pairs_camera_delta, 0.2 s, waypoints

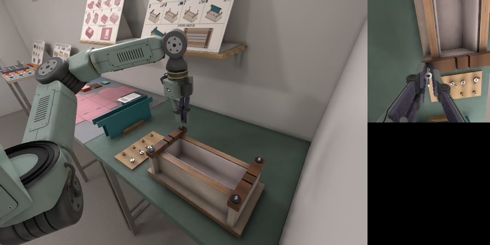R -10 -15 615, 5 84 54, -74 39 -54, 11. Base. Camera 478, -5 -84 -54

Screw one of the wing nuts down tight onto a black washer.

position x=-1 y=+6 z=+3 grip=-11 | base forward=+0 left=+0 turn_left=+0.0
